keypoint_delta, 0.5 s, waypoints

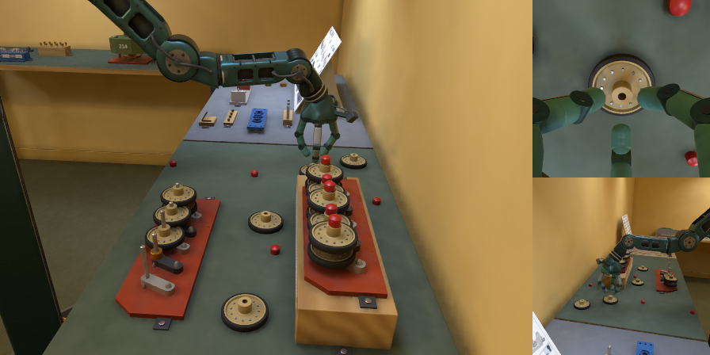R 138 439 996, 0 100 0, -92 0 -40, 33, tips 0 -24 152, 22 12 152, -21 12 153. Base. Camera 500, 1 46 89, 100 -2 0

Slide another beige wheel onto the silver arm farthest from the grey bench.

R499525500504500501496500497t500501500i500500500m502499500
